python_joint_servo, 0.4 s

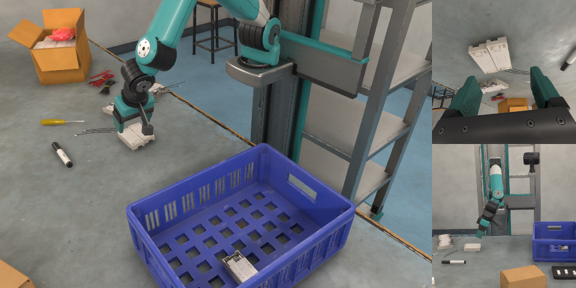R joints -9 43 105 31 32 -97, 684 -147 870, 0 -44 -90, 100 0 0, 75. Torso joints 643. Camera 1024 659 1394, -51 -63 -59, -77 63 -1
arm.servo_j([-0.165, 0.748, 1.840, 0.539, 0.562, -1.694])
arm.gripper.move(0.075)
torso.move(0.643)

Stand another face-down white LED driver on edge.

arm.servo_j([-0.103, 0.776, 1.856, 0.579, 0.488, -1.752])
